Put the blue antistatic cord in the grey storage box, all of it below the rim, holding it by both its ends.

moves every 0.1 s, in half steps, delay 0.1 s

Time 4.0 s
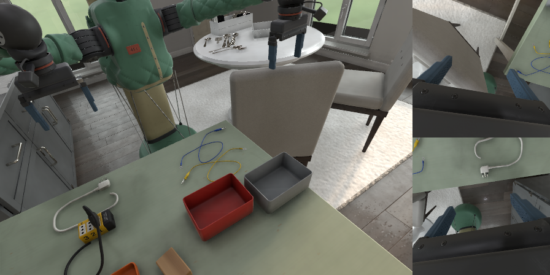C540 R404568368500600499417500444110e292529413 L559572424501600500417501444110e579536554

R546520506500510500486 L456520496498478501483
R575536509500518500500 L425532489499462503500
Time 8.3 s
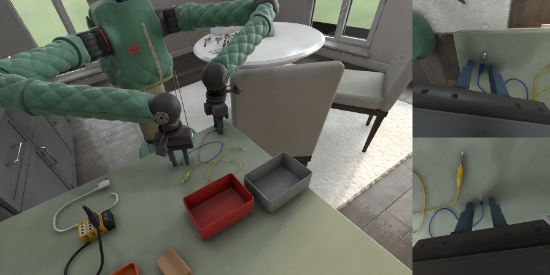C540 R465626373500600502400500497031e348543396 L498626413497600499525500403032e568553526

R501500504 L501500502
hold
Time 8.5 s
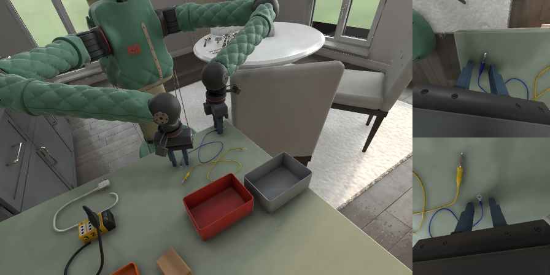C540 R465626373500600502400500497031e348543396 L498626413496600500525501403032e568553526

hold
hold
R501500504500500500469 L503500501500500500468
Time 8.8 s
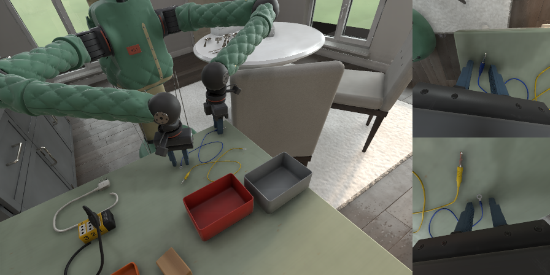C540 R465626373500600502400500497031e348543396 L498626413496600500525501403032e568553526

R503500503
hold
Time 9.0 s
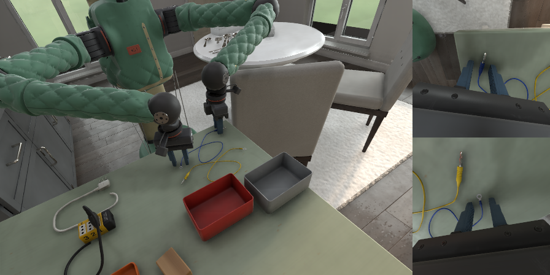C540 R465626373500600502400500497021e348543396 L498626413496600500525501403020e568553526

hold
hold
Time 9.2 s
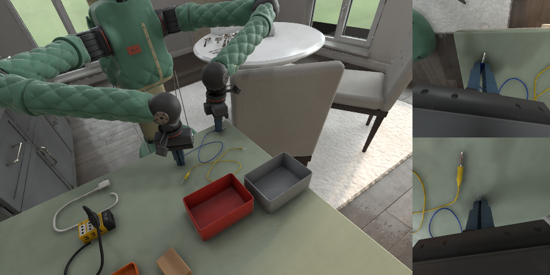C540 R465626373500600502400500497004e348543396 L498626413496600500525501403007e568553526

hold
R503490503499498498500 L503492501498500501500
R505478503497496499500 L504480499496502501500
R509456503497494497500 L504458494496504501500
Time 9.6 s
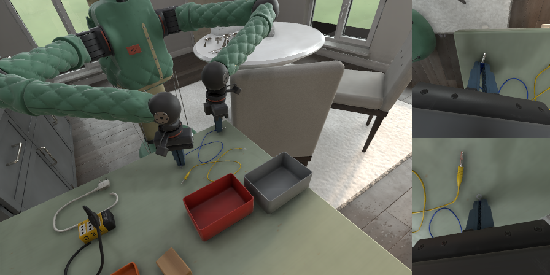C540 R465626373500600502400500496004e348542396 L499625413496600500525501403007e568553527

R516438503494492496500 L504440488494506502500
R517418501494488496500 L507420483492508503500e465466453
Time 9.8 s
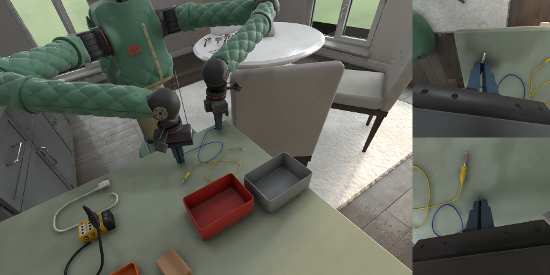C540 R466622373501600501400501494004e348541396 L499622412496600498524499403007e568552527

R521408499492486494500 L509408482491510503500e466462455
R522402501492484494500 L509402482491512503500e463456453
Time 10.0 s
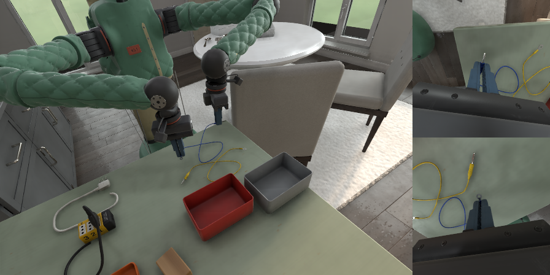C540 R468611373504600498401503489004e348536397 L500611409495600495521496402007e568547528

R523398501492484494500e473474507 L508398480491512503500
R523394501492484494500e473474507 L508396478491512503500
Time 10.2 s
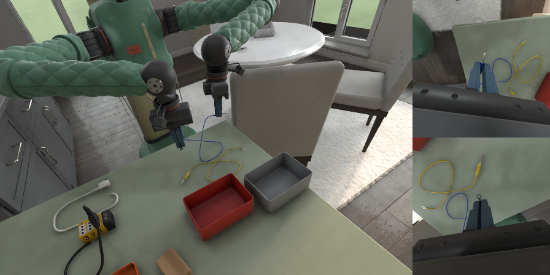C540 R470603373506600496401505484004e348533397 L500603408494600492517494402007e568544529

R525392498489484493500e475476506 L509392478488512502500
R527394497489484493500e477482506 L511398477488512502500
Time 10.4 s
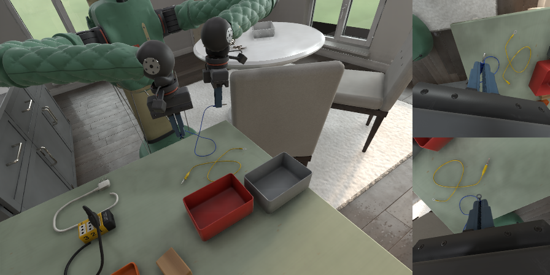C540 R472592373508599493403507479004e348528398 L501592405492599489513490401007e568540529

R532392495489482493500e483482506 L515394470488512502500
R544400485487480494500e499484504 L525404460488512502500
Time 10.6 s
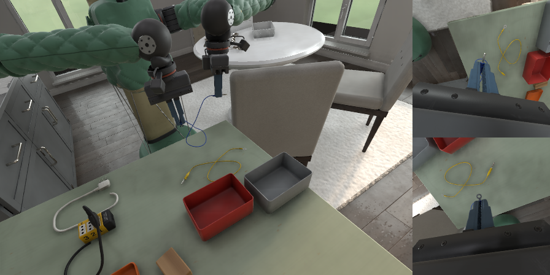C540 R474581372511599490404508473004e349524400 L502581403491599485509486401007e567536530

R554416473485480494500 L537416447488514502500
R571436459485482494500 L554436433486514503500
